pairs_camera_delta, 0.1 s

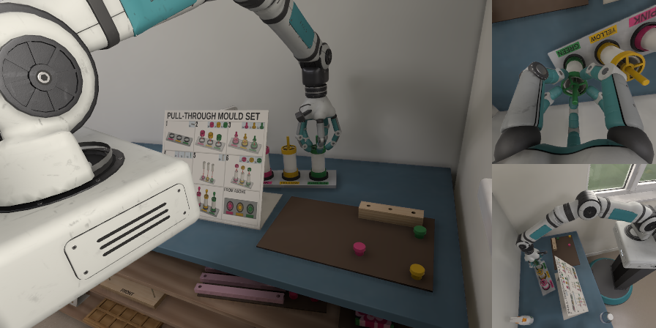R 214 -55 934, 12 90 41, 2 -42 91, 43, tips 0 -28 145, 27 -9 146, 18 24 147, -19 24 147, -28 -9 146. Base. Camera 495, -13 -90 -42

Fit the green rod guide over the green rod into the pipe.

position x=+0 y=+0 z=+0 rotation rx=+0.0 ry=+0.0 rz=+0.1 grip=+1 thumb thumb_x=+0 thumb_y=+0 thumb_z=+0 index index_x=+0 index_y=+0 index_z=+0 middle middle_x=-1 middle_y=+0 middle_z=+0 ring ring_x=+1 ring_y=+0 ring_z=+0 little little_x=+0 little_y=+0 little_z=+0
